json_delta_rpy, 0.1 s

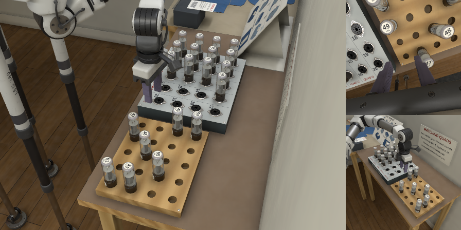R 589 -126 168, 1 0 -100, -19 -98 0, 42. Base. Camera 879 -885 861, -21 69 -69, 96 28 -1

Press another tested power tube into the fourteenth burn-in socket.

{"arm": {"position": {"x": -12.5, "y": -13.0, "z": -5.2}, "rotation": {"roll": 0.0, "pitch": 0.1, "yaw": -0.2}}}
